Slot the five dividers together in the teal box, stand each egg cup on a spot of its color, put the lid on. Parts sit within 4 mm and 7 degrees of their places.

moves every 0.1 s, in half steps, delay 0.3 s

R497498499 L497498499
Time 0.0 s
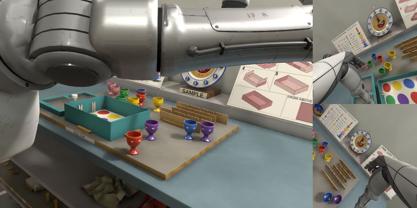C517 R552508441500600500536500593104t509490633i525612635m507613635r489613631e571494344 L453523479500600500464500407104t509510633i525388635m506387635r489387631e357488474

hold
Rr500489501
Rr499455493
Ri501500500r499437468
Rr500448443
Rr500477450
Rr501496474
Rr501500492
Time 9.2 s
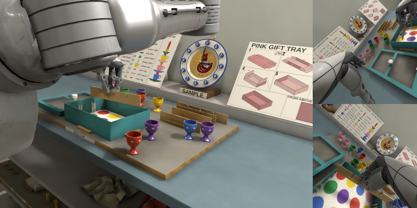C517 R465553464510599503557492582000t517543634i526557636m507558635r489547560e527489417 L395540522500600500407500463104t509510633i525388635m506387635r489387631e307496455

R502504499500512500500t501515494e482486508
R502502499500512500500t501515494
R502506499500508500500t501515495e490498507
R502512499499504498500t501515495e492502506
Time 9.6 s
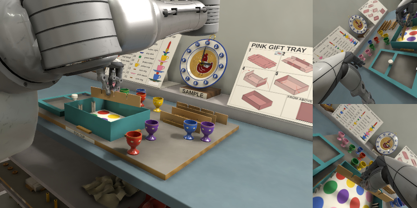C517 R465554464510599503559492580000t517543634i526557636m507558635r489547560e526488417 L396540522500600500407500463104t509510633i525388635m506387635r489387631e307496455

R500512500t501515495
R499510498500500500500t501515494
R499506498501500502500t501515494
R501504497504500505500t501515494
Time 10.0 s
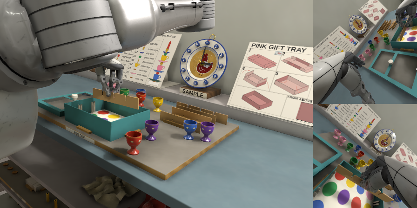C517 R465556464510599502564492576000t517543634i526557636m507558635r489547560e524486419 L395540522500600500407500463104t509510633i525388635m506387635r489387631e307495455

R503504496504500505500t501515495
R504504494504500505500t501515495
R504508494504500505500t501515495
R503514496t501515495
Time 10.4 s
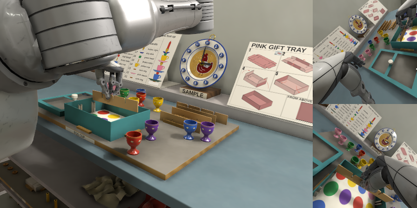C517 R465558464510600502564492576000t517543634i526557636m507558635r489547560e524488419 L395540522500600500407500463104t509510633i525388635m506387635r489387631e307496455

R501520497t501515495
R501524497t501515494
R501526497t501515494
R501526497t501515494
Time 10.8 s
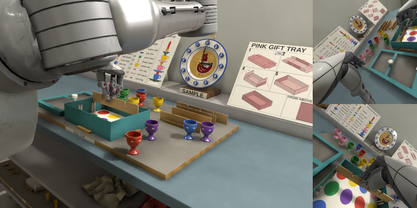C517 R465560464506600505565492576000t517543634i526557636m507558635r489547560e526490418 L395540522500600500407500463104t509510633i525388635m506387635r489387631e307496455

R501526497t501515495
R501524497t501515495m499495498
R501520497t501515495
R501516497t501515494
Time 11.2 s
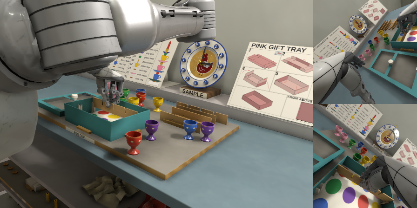C517 R465566464506600505565492576000t517543634i526557636m507558635r489547560e525493419 L395540522500600500407500463104t509510633i525388635m506387635r489387631e307496455

R501512497t501515494
Rt501515494
Rt501515495
Rt501515495
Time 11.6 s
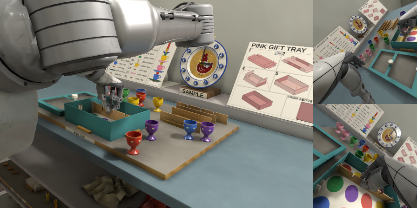C517 R465570464506600505565492576000t517544634i526557636m506558635r489547560e525496419 L395540522500600500407500463104t509510633i525388635m506387635r489387631e307496455

Rt501514495
R501500497t500507498i499495498m500497499
Rt500500499i500499500m500499500
R501498497t500499500i500501500m500501500
hold
Rt500500499i500501500m500502500
